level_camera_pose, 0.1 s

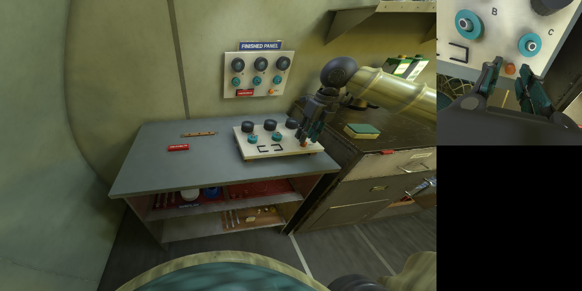R 350 344 465, -1 100 0, 99 1 13, 37. Base. Head -8 40. Camera 436, 0 64 76, 100 0 0
R588586366499600500599501513037 B500500500 E500500

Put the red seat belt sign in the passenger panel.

R584581366500600500600500507059
